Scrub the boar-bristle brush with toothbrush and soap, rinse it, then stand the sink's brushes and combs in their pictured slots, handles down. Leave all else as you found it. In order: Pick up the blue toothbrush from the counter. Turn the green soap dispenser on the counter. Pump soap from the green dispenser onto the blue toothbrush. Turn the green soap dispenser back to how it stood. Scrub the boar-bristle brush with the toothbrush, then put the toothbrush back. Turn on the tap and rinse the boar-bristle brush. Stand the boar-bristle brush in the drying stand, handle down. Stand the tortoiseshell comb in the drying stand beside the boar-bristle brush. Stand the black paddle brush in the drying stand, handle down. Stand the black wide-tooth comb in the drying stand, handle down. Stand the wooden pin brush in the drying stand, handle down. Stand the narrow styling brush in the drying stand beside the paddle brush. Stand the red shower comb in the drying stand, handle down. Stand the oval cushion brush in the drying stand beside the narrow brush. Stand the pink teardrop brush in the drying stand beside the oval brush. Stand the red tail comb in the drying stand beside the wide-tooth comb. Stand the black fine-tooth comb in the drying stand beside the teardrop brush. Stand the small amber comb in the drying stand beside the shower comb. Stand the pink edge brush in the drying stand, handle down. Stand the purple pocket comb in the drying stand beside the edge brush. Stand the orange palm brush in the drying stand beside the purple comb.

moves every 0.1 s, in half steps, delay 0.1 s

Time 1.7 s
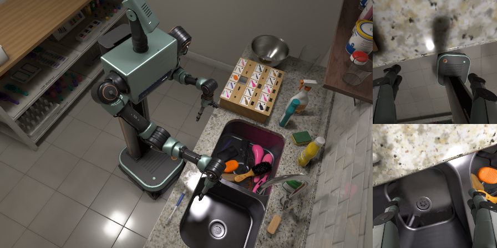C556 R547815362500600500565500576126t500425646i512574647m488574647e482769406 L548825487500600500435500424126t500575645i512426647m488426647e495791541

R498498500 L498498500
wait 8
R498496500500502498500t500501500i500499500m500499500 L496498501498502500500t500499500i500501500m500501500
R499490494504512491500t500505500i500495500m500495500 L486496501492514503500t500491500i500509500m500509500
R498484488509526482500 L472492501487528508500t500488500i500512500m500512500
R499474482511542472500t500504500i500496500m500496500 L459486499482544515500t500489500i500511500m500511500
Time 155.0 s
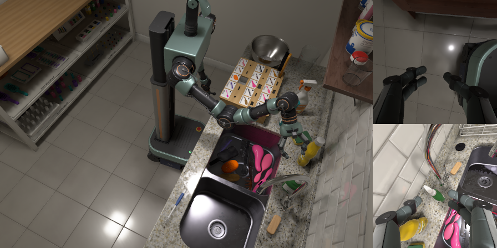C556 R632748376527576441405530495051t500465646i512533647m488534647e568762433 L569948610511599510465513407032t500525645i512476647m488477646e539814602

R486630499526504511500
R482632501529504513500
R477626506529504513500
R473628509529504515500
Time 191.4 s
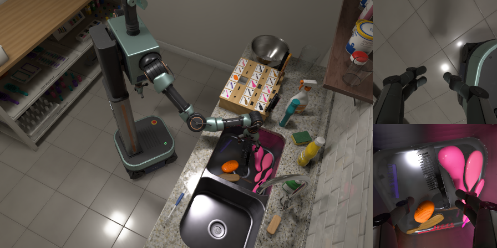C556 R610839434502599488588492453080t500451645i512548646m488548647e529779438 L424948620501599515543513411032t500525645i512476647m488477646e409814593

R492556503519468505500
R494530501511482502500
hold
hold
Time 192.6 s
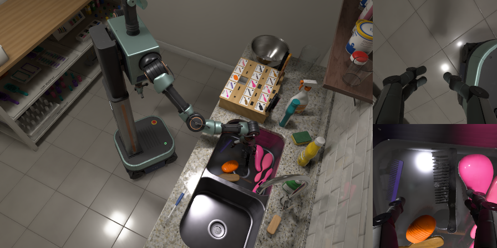C556 R607851436501600501595500469121t500430646i512569647m488568647e528782440 L424948620501599515543513411032t500525645i512476647m488477646e409814593

R498498498
hold
hold
hold
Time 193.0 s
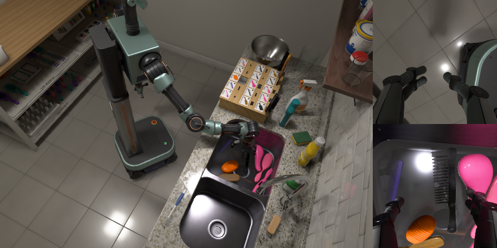C556 R607851436501600501595500469122t500430645i512569647m488569647e528782439 L424948620501599515543514411032t500525645i512476647m488477646e409814593

R498500500
R498512500
R498528500
R498538502
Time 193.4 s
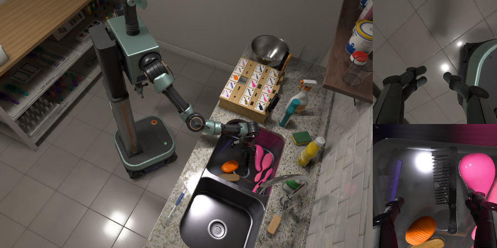C556 R607853436500600501595500469122t500430645i512569647m488569647e528782440 L424948620501599515543513411032t500525645i512476647m488477646e409814593

R498540502
R498530500498500500500
R496520501
R498506500
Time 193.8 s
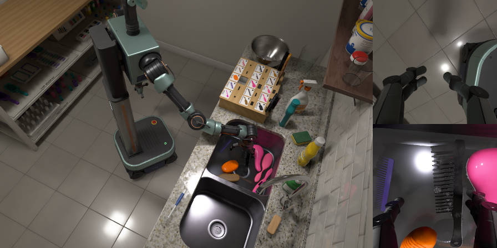C556 R607861436500600500595500469122t500430645i512569647m488569647e530784444 L424948620501599515543514411032t500525645i512476647m488477646e409814593

hold
hold
Rt500505500i500496500m500496500
Rt500506500m500495500
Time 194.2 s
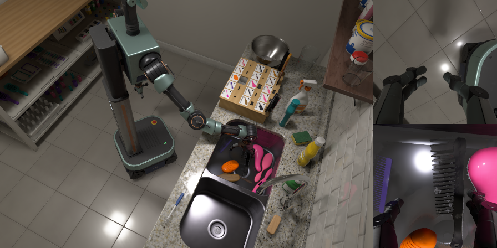C556 R607862436500600500595500469122t500430645i512569647m488569647e530784445 L424948620501599515543514411032t500525645i512476647m488477646e409814593

Ri500496500
Rt500503500i500496500m500496500
Ri500496500m500496500
Rt500502500i500496500m500496500
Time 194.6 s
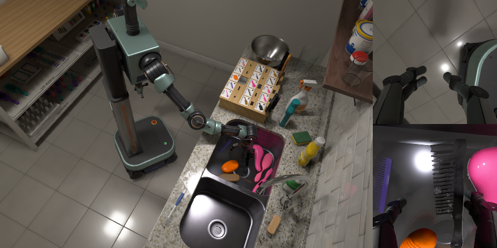C556 R607862436500600500595500469109t500436646i512563647m488563647e530784445 L424948620501599515543514411032t500525645i512476647m488477646e409814593

Rt500502500i500496500m500496500
Rt500503500i500496500m500496500
Rt500503500i500496500m500496500
Rt500503500i500496500m500495500
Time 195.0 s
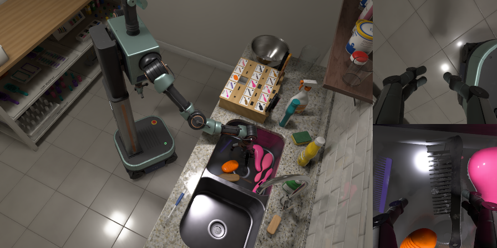C556 R607862436500600500595500469101t500439646i512558647m488558647e530784445 L424948620501599515543514411032t500525645i512476647m488477646e409814593

Rt500503500i500496500m500495500
Rt500503500i500496500m500495500
Rt500503500i500496500m500495500
Rt500503500i500496500m500495500
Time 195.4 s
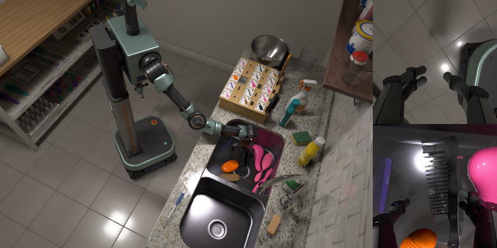C556 R607862436500600500595500469093t500443646i512554647m488552647e530784445 L424948620501599515543514411032t500525645i512476647m488477646e409814593

Rt500504500i500496500m500495500
Rt500504500i500496500m500495500
Rt500504500i500495500m500495500
Rt500504500i500495500m500495500
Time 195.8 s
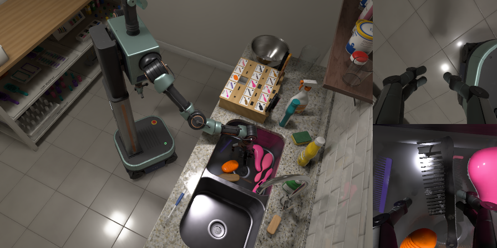C556 R607862436500600500595500469083t500447646i512549647m488547647e530784445 L424948620501599515543514411032t500525645i512476647m488477646e409814593

Rt500504500i500495500m500495500
Rt500504500i500495500m500495500
Rt500504500i500495500m500495500
Rt500504500i500495500m500495500
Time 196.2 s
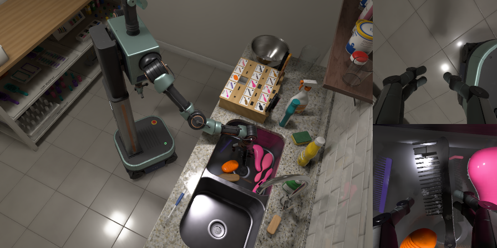C556 R607862436500600500595500469073t500452646i512543647m488541647e530784445 L424948620501599515543514411032t500525645i512476647m488477646e409814593

Rt500504500i500495500m500495500
Rt500504500i500495500m500495500
Rt500505500i500495500m500495500
Rt500505500i500495500m500495500
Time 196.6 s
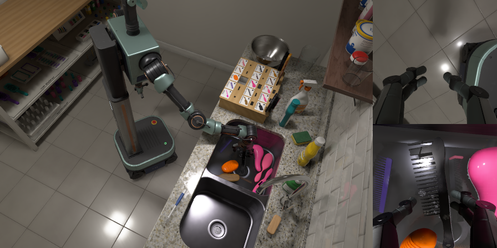C556 R607862436500600500595500469063t500457646i512538647m488535647e530784445 L424948620501599515543514411032t500525645i512476647m488477646e409814593

Rt500505500i500495500m500495500
Rt500505500i500495500m500495500
Rt500500499i500495500m500499500
Rt500499500i500495500
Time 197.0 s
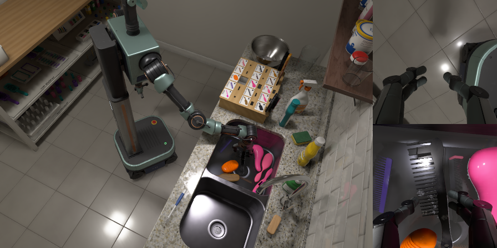C556 R607862436500600500595500469054t500461646i512532647m488532647e530784445 L424948620501599515543514411032t500525645i512476647m488477646e409814593

Ri500495500
Ri500494500
Rt500503500i500498500m500498500
Rt500509499i500495499m500494499
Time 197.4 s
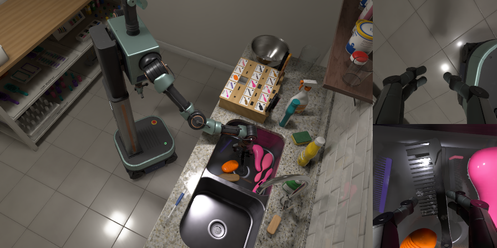C556 R607862436500600500595500469054t500459646i512528647m488532647e530784445 L424948620501599515543514411032t500525645i512476647m488477646e409814593

Rt500514498i500491497m500490498
Rt500516498i500489497m500489498
Rm500489498
Rt500515497i500489497
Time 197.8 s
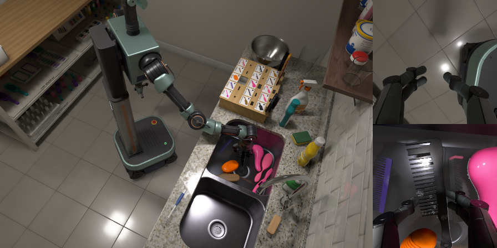C556 R607862436500600500595500469050t500461646i512528647m488530647e530784445 L424948620501599515543514411032t500525645i512476647m488477646e409814593

hold
hold
hold
hold
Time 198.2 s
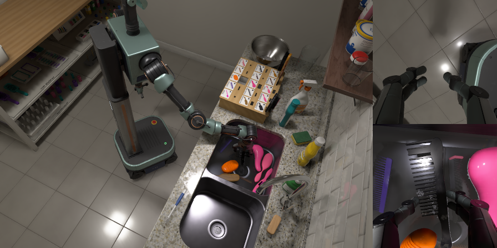C556 R607862436500600500595500469050t500462645i512528647m488530647e530784445 L424948620501599515543514411032t500525645i512476647m488477646e409814593

hold
hold
hold
hold
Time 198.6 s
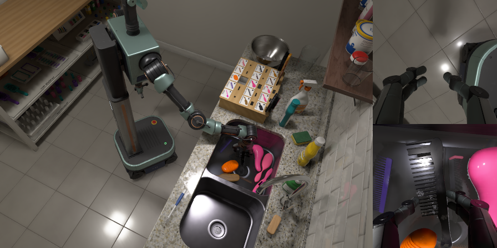C556 R607862436500600500595500469050t500462645i512528647m488530647e530784445 L424948620501599515543514411032t500525645i512476647m488477646e409814593

R498484500
R500466500
R500446498
R501432496500502498500
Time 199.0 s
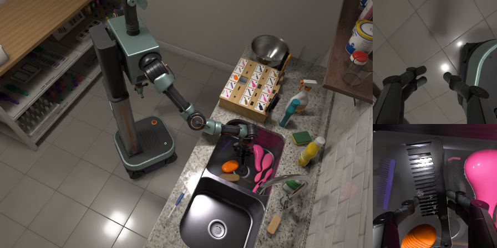C556 R607858436500600500595500469050t500462645i512528647m488530647e530784443 L424948620501599515543514411032t500525645i512476647m488477646e409814593

R509406484495510495500
R519382472492520491500
R524370467490524490500
R525370471488524488500
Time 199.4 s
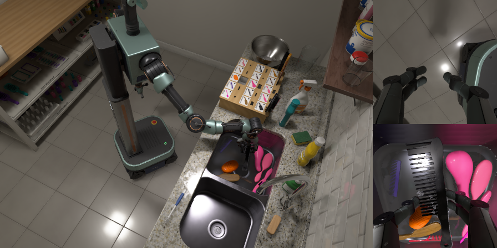C556 R610838432504600496592494460050t500462645i512528647m488530647e528778436 L424948620501599515543514411032t500525645i512476647m488477646e409814593

R526368477487524484500
R527364483488524480500
R525366489488524478500
R525368493487524476500
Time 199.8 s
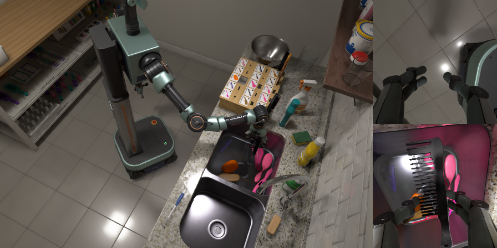C556 R616811427514598485582480446050t500462645i512528647m488530647e529768430 L424948620501599515543514411032t500525645i512476647m488477646e409814593

R524370498489524474500
R523370502488524470500
R520370507488522466500
R517372515489522463500
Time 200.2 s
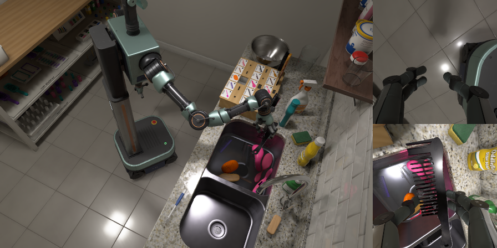C556 R622784426530592473566460436050t500462645i512528647m488530647e532761428 L424948620501599515543514411032t500525645i512476647m488477646e409814593

R514368522489520461500
R511372526491518459500
R507374529492518459500
R503378530492518459500
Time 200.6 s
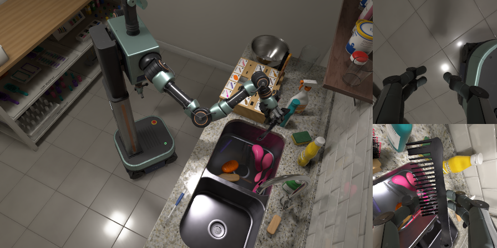C556 R626758430549578461542440432050t500462645i512528647m488530647e536759431 L424948620501599515543514411032t500525645i512476647m488477646e409814593

R501396528495516462500
R500422522497512470500
R498456513
R496484503499502494500
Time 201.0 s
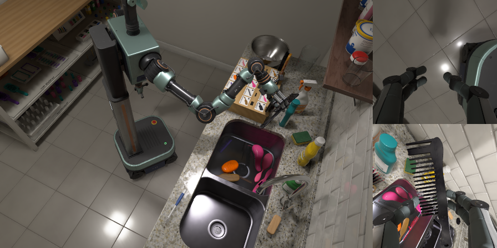C556 R627738435562564453520430431050t500462645i512528647m488530647e542759438 L424948620501599515543513411032t500525645i512476647m488477646e409814593

hold
R498498498
B500500501
B499497509
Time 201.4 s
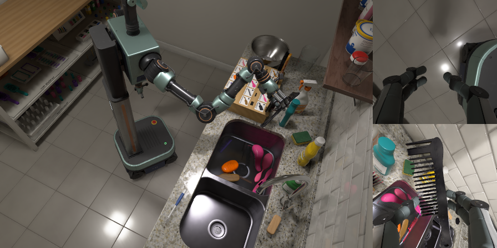C556 R627738435562563453519430431050t500462645i512528647m488530647e542759439 L424948620501599515543514411032t500525645i512476647m488477646e409814593

B498492524
B497487541
B496482555
B495479564
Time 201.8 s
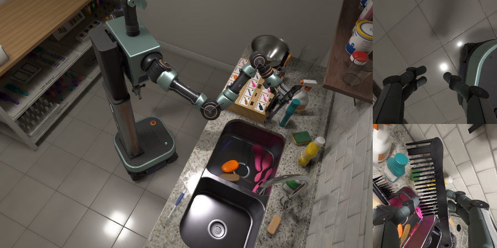C556 R635737448566563458524430433050t500462645i512528647m488530647e548759443 L417948615499599515550513415032t500525645i512476647m488477646e406814588

B495477570
B495477572
B496480564
B496483556
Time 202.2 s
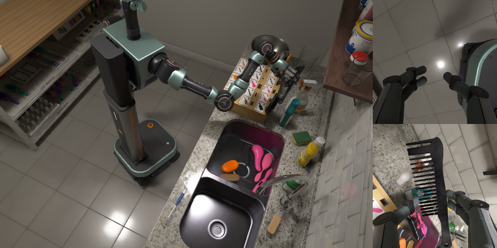C556 R649738479572563472537430439050t500462645i512528647m488530647e564759458 L403948601496599515566514426032t500525645i512476647m488477646e397814573

B497487542
B498492524
hold
hold
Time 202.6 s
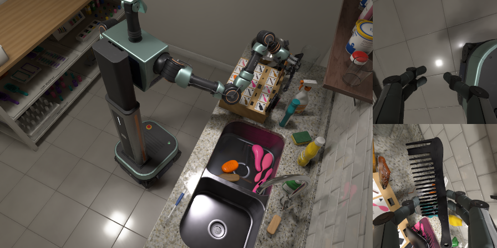C556 R655738497575563480543430443050t500462645i512528647m488530647e574759469 L397948592495599514573514433032t500525645i512476647m488477646e394814562

hold
hold
hold
hold
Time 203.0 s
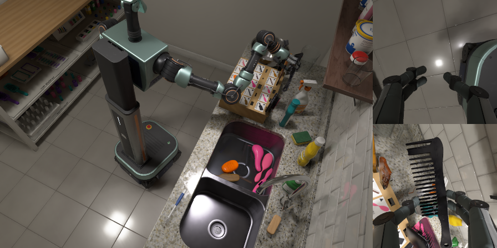C556 R654738497575563480543430443050t500462645i512528647m488530647e574759469 L397948593495599514573513433032t500525645i512476647m488477646e393814562

hold
hold
R494494521509508492500
R492490546518518485500
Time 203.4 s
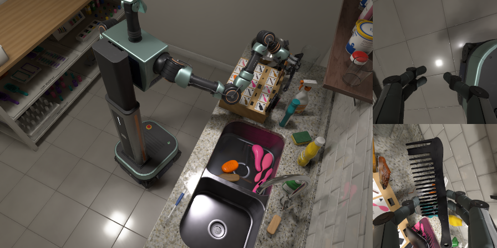C556 R654738497575563479543430443050t500462645i512528647m488530647e574759469 L397948593495599514573514433032t500525645i512476647m488477646e393814562

R489486573528528477500
R484486590535534471500
R477494598541538468500
R473502598541540466500
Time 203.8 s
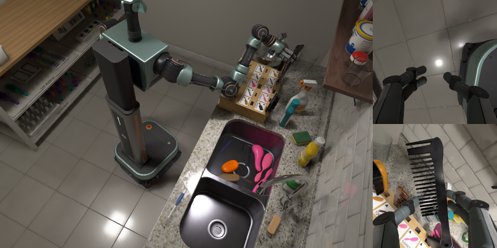C556 R653736512581554476518439422050t500462645i512528647m488530647e573765486 L397948593495599514573514433032t500525645i512476647m488477646e394814562

R476514594540538462500
R482524591539536456500
R485532584536530451500
R484534580533526447500
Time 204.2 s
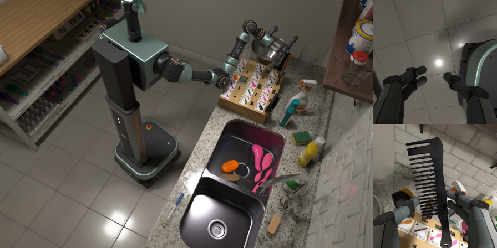C556 R649739532586538467481464409050t500462645i512528647m488530647e564774509 L397948593495599514573513433032t500525645i512476647m488477646e393814562

R483532574531522446500
R482532566527516446500
R482536556522510451500
R484538544515506459500
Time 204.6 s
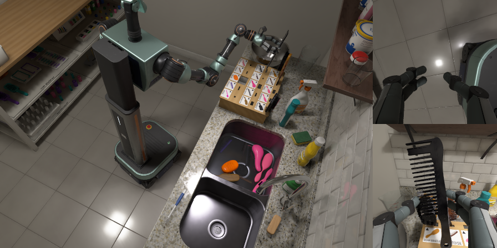C556 R647746547591512460461493408050t500462645i512528647m488530647e551784522 L397948593495599514573513433032t500525645i512476647m488477646e393814562

R490536524509502474500
R495530507
R499516496
hold
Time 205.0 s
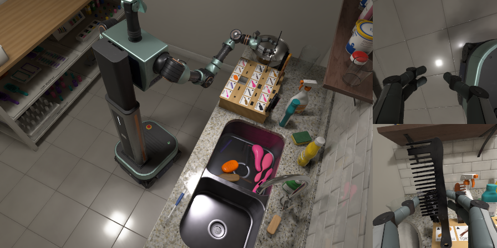C556 R645753552591500459459505409050t500462645i512528647m488530647e544789524 L397948593495599514573513433032t500525645i512476647m488477646e393814562

hold
R498498498
hold
R499502496500504500500
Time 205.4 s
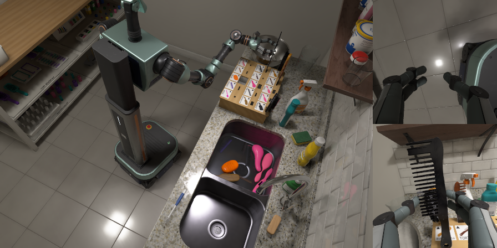C556 R645753551591500459459505409050t500462645i512528647m488530647e544789523 L397948593495599514573513433032t500525645i512476647m488477646e393814562

R501504496500506500500
R502506498500508500500
R502506498500508500500
R502508498500508500500
